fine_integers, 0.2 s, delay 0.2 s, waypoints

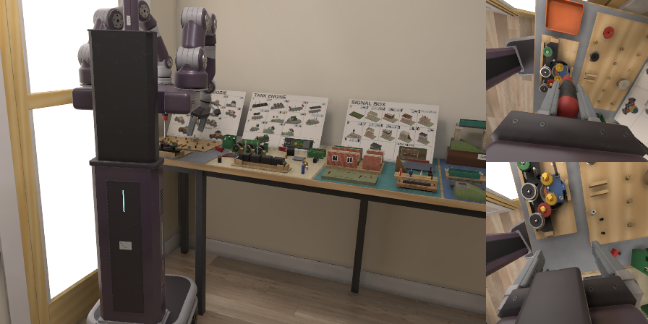R 367 -145 113, 9 29 -95, 96 -30 0, 94. L 421 14 198, -1 0 -100, 96 -29 -1, 30. Base. Camera -1618 -545 507, 96 8 -26, 9 -100 3
36652,-14526,11289,-23625,-17411,-3620,9400,42137,1411,19789,-25184,-18703,131,3009,0,0,0

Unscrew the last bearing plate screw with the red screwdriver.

36706,-14565,11338,-23480,-17487,-3638,9400,42461,1648,19506,-13453,-28268,-19,2056,4,40,4
